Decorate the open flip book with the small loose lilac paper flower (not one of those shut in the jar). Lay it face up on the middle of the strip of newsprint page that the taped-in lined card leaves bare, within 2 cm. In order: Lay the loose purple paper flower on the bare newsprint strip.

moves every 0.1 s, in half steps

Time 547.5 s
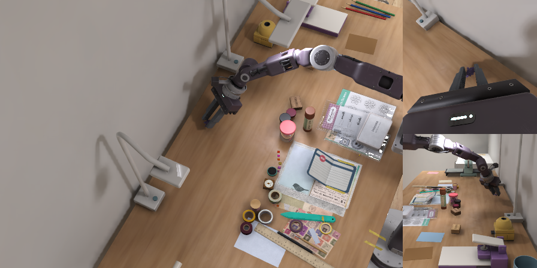C560 R466882476442577473458500591026e558801479

R496496420493498514500
R511494401491492515500
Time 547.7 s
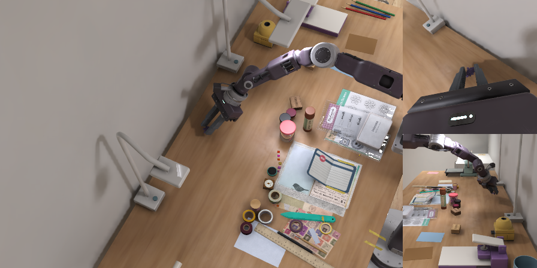C560 R465882471439574472458500591026e558798480

R527492394493484512500
R546490393493476510500
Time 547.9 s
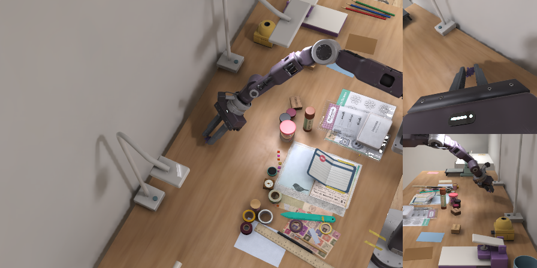C560 R467881458436570467454500589026e559795480

R563490399494472508500
R577490410496470506500
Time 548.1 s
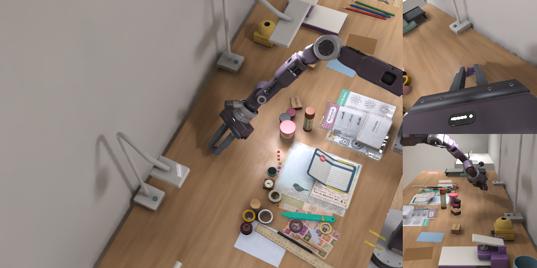C560 R472880450437567462448500585026e561793482

R584490417498468502500
R592490427498466498500
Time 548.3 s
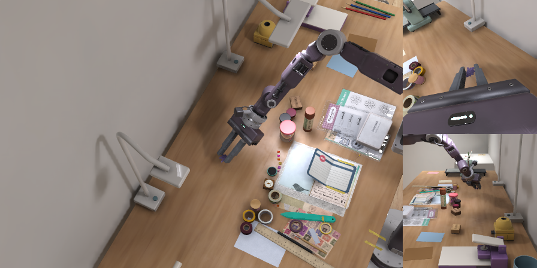C560 R482879439441566454438499578026e563790484

R601490433502464496500
R605490438504464494500
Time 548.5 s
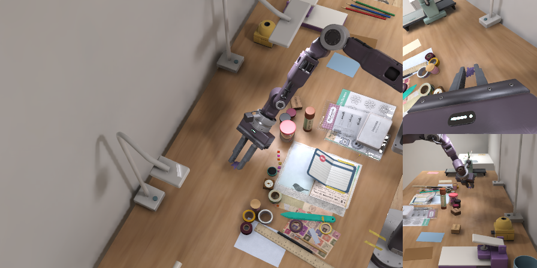C560 R492878432447567447429499570026e565787486

R605492444506464494500
R607494448508462492500
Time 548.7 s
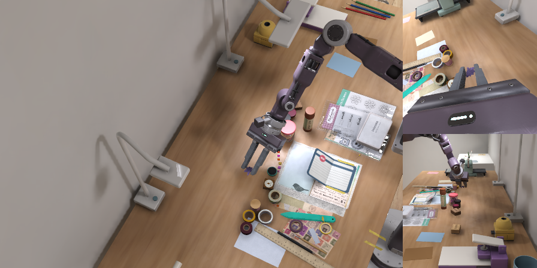C560 R502877427455569443421500562026e566783486

R610496450510462493500
R612498452510464493500
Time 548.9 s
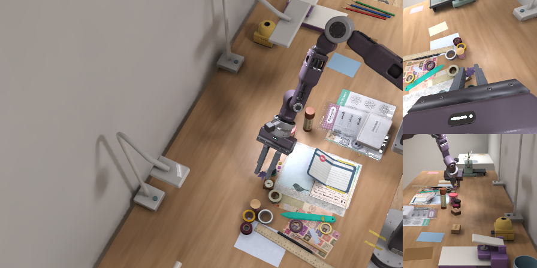C560 R513877422464572440414499551026e566778485

R614500454510466493500
R612502458510468493500
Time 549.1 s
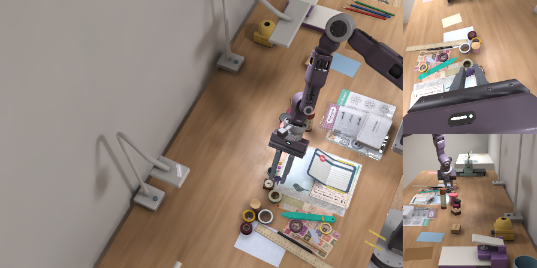C560 R525877417472575439409499541026e566774483

R610506462508470496500
R612510466508474496500
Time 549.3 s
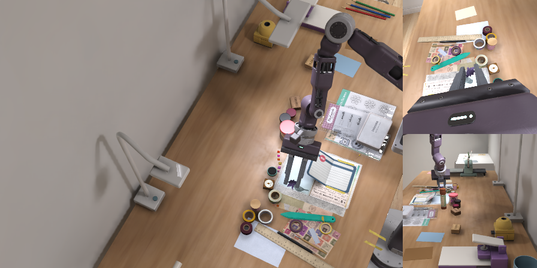C560 R536877413479577439405499532026e564770479

R611514470506478496500
R601516477504486498500
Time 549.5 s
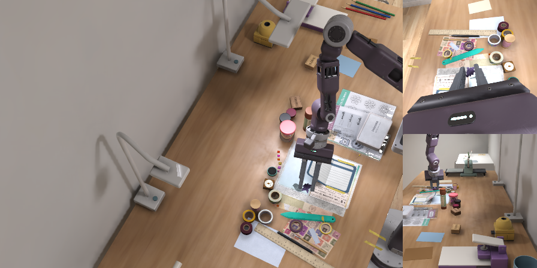C560 R544878411483578440404499527026e562768475

R585518484
R564516491
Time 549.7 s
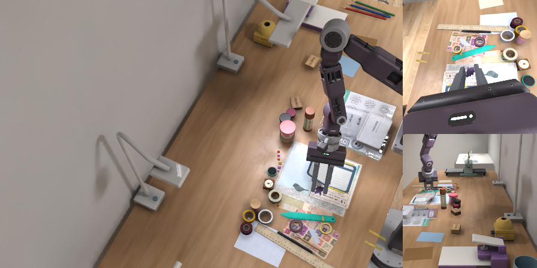C560 R556880409485579440403499523026e560770472

R544514494
R520508497
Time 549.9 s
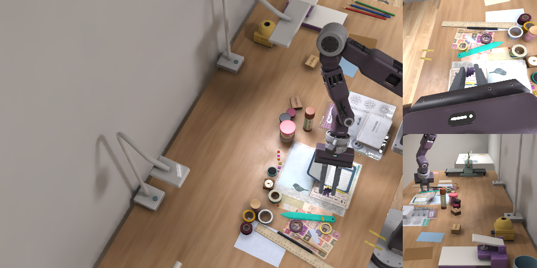C560 R561881408485579440403499523026e558772471

R508502500
hold
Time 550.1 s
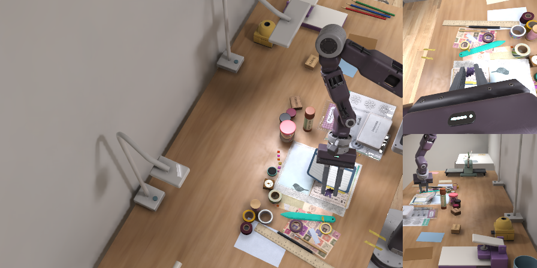C560 R562882408486579440403500523026e558773471

hold
hold
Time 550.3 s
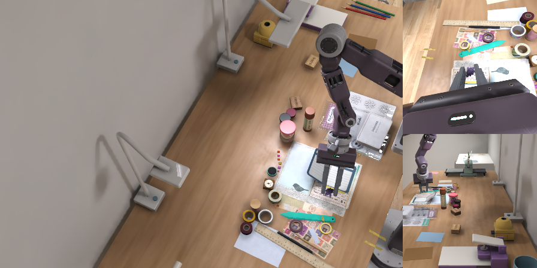C560 R562882408486579440403500522026e558772471

R500514500
R502526500
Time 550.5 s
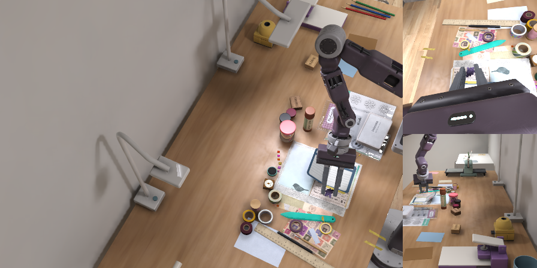C560 R562883408486579440403500522026e558773471

R502528502
R504520502
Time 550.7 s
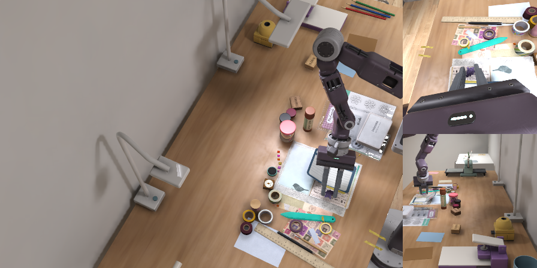C560 R562886408486579440403500522026e557777472

R502510500
R500504500
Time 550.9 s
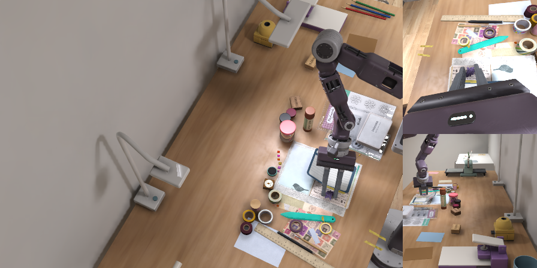C560 R562887408486579440403500522026e556778472

hold
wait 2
R500500500500500500512
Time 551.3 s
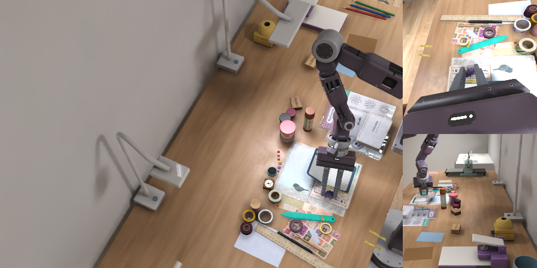C560 R562887408486579440403500522026e556778472

hold
hold
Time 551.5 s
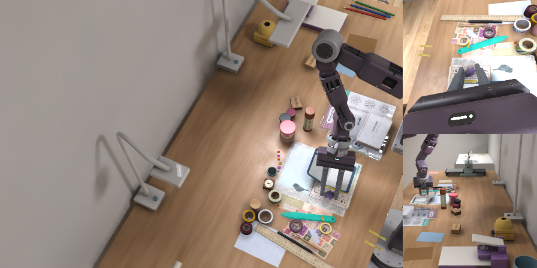C560 R562887408486579440403500522038e556778472

hold
R500494500
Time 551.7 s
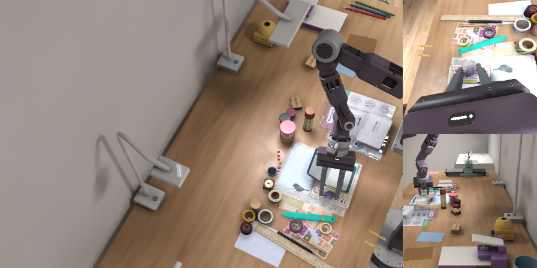C560 R562887408486579440403500522038e556778472

R502484502
R502466506
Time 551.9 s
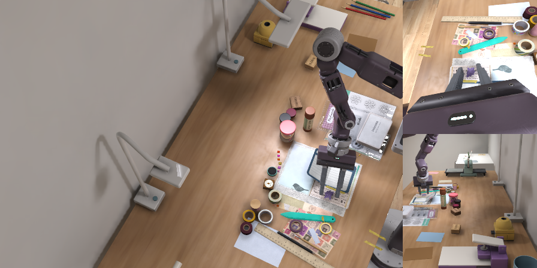C560 R562885408486579440403500522038e557777472

R503450510
R503438518500500500533e552438539
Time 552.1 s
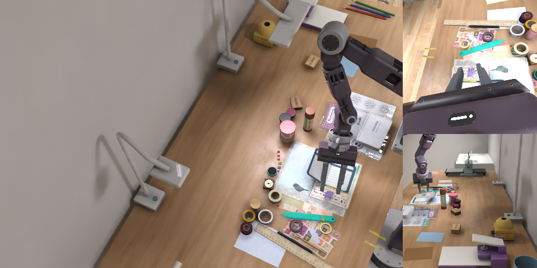C560 R563879410486579440403500522038e559771472

R505428526e577436564
R506422530e592432565
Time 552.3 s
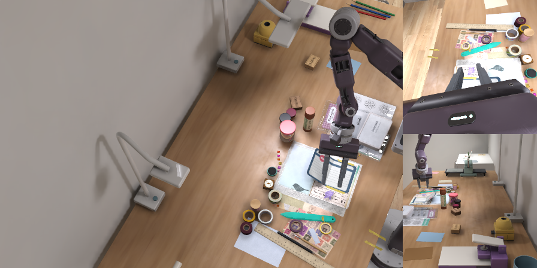C560 R563872413486579441403500523041e566764478

R508426530e587434546
R507438526e574444528
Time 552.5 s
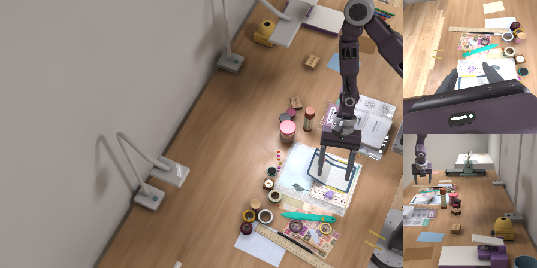C560 R564864416486579441403500523071e575757482

R505456520
R503474512
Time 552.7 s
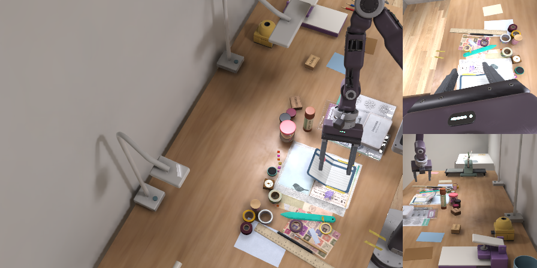C560 R565860418486579440403500523071e581752484

R500488504
hold
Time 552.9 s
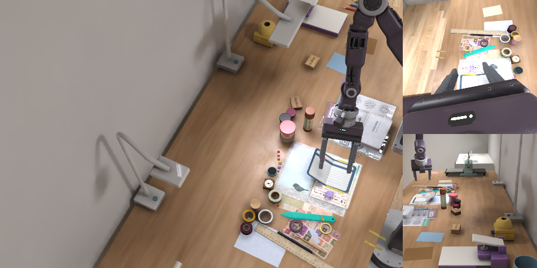C560 R565859418486579440403500522071e583751484

R500500500
hold
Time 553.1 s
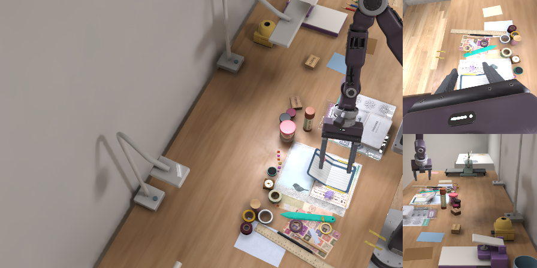C560 R565859418486579440403500522071e583751485

hold
hold
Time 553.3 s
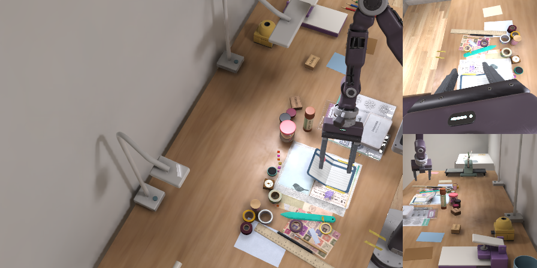C560 R565860418486579440403500522071e583751485

hold
hold
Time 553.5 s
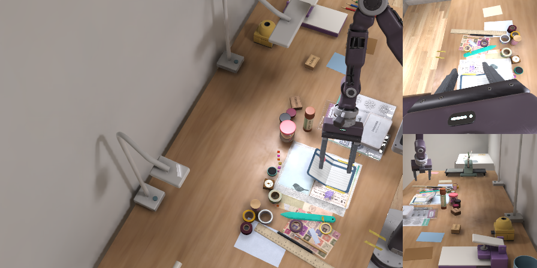C560 R565860418486579440403500522071e583751485

hold
hold
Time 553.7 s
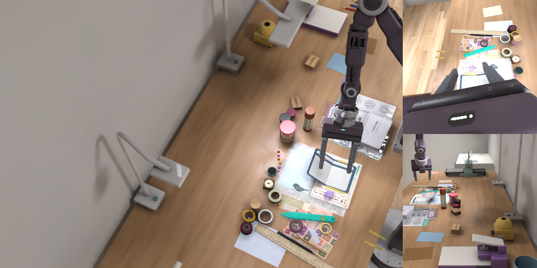C560 R565860418486579440403500522071e583751485

hold
hold
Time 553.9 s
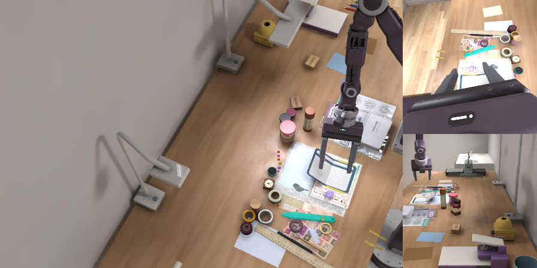C560 R565860418486579440403500522071e583751485

done
